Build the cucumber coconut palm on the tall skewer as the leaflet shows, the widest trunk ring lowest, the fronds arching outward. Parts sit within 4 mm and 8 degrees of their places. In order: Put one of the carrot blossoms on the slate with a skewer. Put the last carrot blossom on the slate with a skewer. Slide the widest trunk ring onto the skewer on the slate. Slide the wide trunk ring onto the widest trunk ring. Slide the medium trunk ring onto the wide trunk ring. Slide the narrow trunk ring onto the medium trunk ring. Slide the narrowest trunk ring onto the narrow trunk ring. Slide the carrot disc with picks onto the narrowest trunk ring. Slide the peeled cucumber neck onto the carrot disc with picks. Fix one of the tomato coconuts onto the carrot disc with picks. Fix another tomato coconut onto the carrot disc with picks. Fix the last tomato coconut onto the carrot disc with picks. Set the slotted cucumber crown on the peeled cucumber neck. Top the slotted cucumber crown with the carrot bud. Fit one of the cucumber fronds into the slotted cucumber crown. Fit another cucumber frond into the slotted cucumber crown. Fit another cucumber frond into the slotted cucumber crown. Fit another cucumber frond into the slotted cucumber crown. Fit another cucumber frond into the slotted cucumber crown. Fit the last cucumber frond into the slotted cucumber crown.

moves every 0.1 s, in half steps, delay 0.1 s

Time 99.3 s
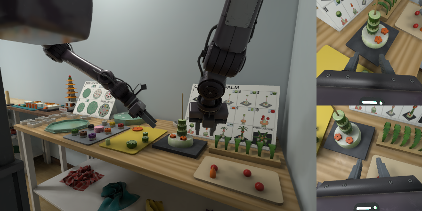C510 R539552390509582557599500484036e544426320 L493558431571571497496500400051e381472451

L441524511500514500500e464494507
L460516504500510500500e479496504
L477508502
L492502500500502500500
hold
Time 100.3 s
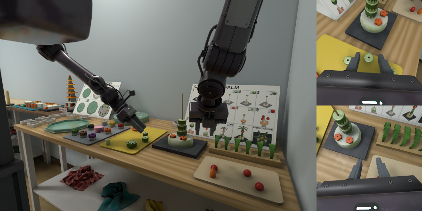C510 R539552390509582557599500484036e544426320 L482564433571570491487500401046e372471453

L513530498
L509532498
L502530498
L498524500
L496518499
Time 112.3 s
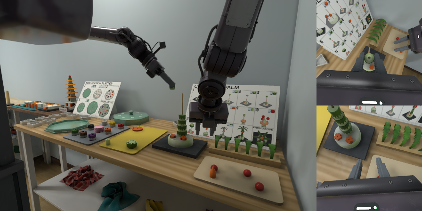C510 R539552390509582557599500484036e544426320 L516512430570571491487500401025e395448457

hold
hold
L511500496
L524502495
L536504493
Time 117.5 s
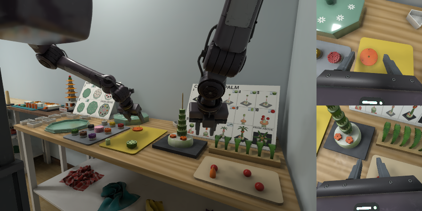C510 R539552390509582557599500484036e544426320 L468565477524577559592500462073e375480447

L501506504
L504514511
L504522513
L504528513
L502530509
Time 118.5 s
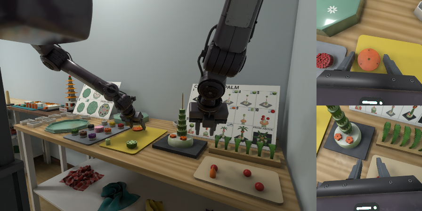C510 R539552390509582557599500484036e544426320 L470576480524577559592500462073e382482444

hold
L496500499500500498482
hold
L498498500500500500500
hold
hold
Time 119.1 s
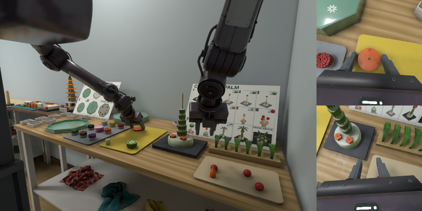C510 R539552390509582557599500484036e544426320 L469576480525577559592500462058e382482443

hold
L498498498500500500496
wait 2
L496498499
hold
L498492500
L498482500
L503466495500504500500
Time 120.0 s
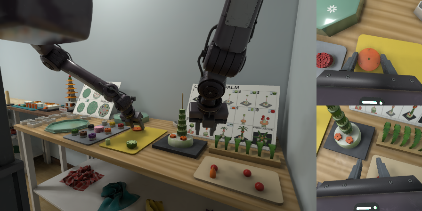C510 R539552390509582557599500484036e544426320 L470576480525577559592500462058e382482444

L514450482500512500500
L529440467500524500500
L542436453500536500500
L552432443500544500500
L555430440500546500500
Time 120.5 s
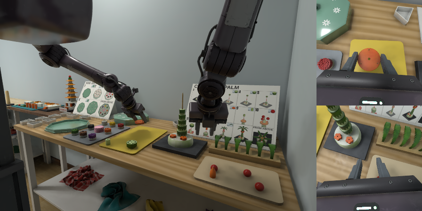C510 R539552390509582557599500484036e544426320 L476563473534577554584500446058e378477448

L553430439500546500500
L553430437500546500500
L553430437500546500500
L553428437498546500500
L551428437498546500500
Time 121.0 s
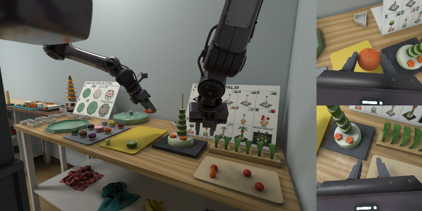C510 R539552390509582557599500484036e544426320 L491544457554577535553501415058e380469453

L549430436500546500500
L549430436500546498500
L549430436500546500500
L545434440500542500500
L539442447498538500500
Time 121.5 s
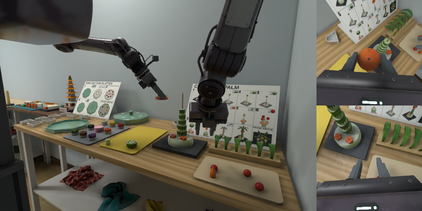C510 R539552390509582557599500484036e544426320 L506525440564577508512501401057e389459456

L528454461498528500500
L518468473500518500500
L507484485500510500500
L501492494
hold
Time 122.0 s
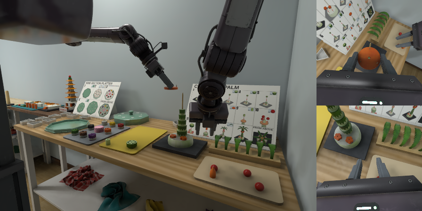C510 R539552390509582557599500484036e544426320 L514514430564577493489500401057e397453455

hold
hold
L507500497
L519500496500496498500
L534502495500492498500
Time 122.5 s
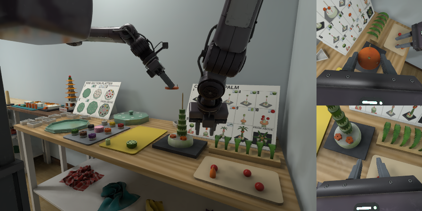C510 R539552390509582557599500484036e544426320 L515514430564577493489500401057e398453455

L542504494500490500500
L542504492502490500500
L534506495502492500500
L517512497
L502518498500498498500
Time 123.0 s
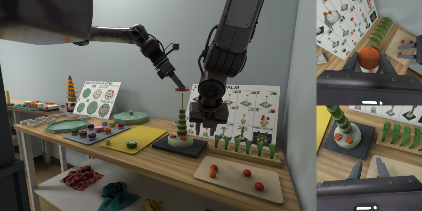C510 R539552390509582557599500484036e544426320 L526516429564577498497501400057e408454449

L496522499
L496524501
L496538499
L498554500
L496558499
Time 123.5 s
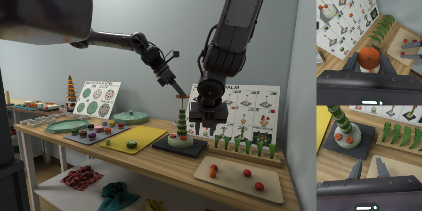C510 R539552390509582557599500484036e544426320 L526525429564576499497501400057e409457448

L496550499
L496536499
L496522499
L496510499
hold
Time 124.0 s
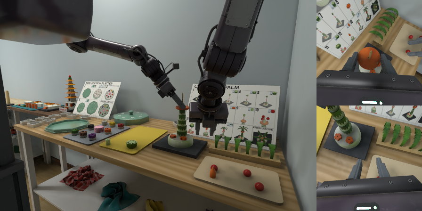C510 R539552390509582557599500484036e544426320 L526536429565576499497501400057e409462445

hold
L498498500500500500516
hold
hold
hold
hold
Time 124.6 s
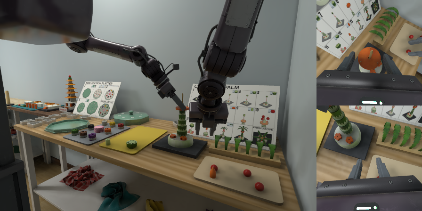C510 R539552390509582557599500484036e544426320 L526536429564576499497501400073e409463445

hold
L494496499
L486490499
L474482499
L457474500
L441472500
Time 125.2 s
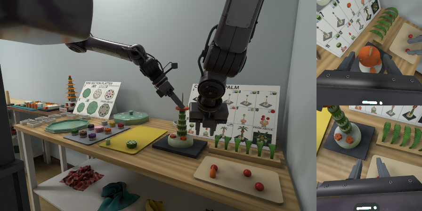C510 R539552390509582557599500484036e544426320 L524535429564576499497501400073e407462447

L427490500500502500500
L417516498
L407534496500504500500
L401538496500504500463
L399540496500504500500
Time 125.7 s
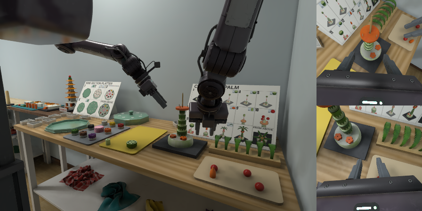C510 R539552390509582557599500484036e544426320 L504535429564576498495501400073e389462455

L399542496498504500500
L399544496498504500500
L399542496500504500500
L399542496500504500500
L399542496500504500500
